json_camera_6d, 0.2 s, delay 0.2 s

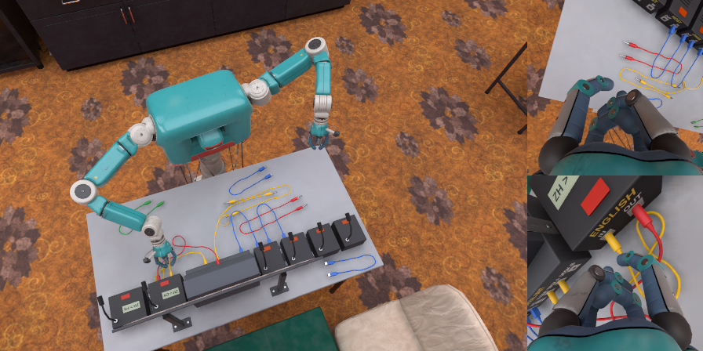R -415 390 1585, 19 85 50, -30 -43 85, 0, tips 0 18 96, 12 0 123, 0 -16 68, -12 0 123. L 240 -126 1614, -1 79 61, 1 61 -79, 0, tips 0 -18 96, 12 0 123, 0 16 68, -12 0 123. Base. Camera 1659, 1 -47 -88
{"right": {"position": [-0.415, 0.390, 1.585], "rotation": [-0.935, 0.308, -0.174, -0.301, -0.433, 0.850], "gripper": 0.000, "thumb": [0.000, 0.018, 0.096], "index": [0.012, 0.000, 0.123], "middle": [0.000, -0.016, 0.068], "ring": [-0.012, 0.000, 0.123]}, "left": {"position": [0.240, -0.126, 1.614], "rotation": [1.000, -0.002, 0.011, 0.010, 0.610, -0.792], "gripper": 0.000, "thumb": [0.000, -0.018, 0.096], "index": [0.012, 0.000, 0.123], "middle": [0.000, 0.016, 0.068], "ring": [-0.012, 0.000, 0.123]}, "base": [0.000, 0.000, 0.000]}

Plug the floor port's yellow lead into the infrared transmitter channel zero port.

{"right": {"position": [-0.358, 0.309, 1.577], "rotation": [-0.823, 0.498, -0.273, -0.484, -0.364, 0.796], "gripper": 0.000, "thumb": [0.000, 0.023, 0.085], "index": [0.012, 0.000, 0.123], "middle": [0.000, -0.016, 0.075], "ring": [-0.012, 0.000, 0.123]}, "left": {"position": [0.240, -0.126, 1.614], "rotation": [1.000, -0.002, 0.011, 0.010, 0.610, -0.792], "gripper": 0.000, "thumb": [0.000, -0.024, 0.084], "index": [0.012, 0.000, 0.123], "middle": [0.000, 0.016, 0.075], "ring": [-0.012, 0.000, 0.123]}, "base": [0.000, 0.000, 0.000]}
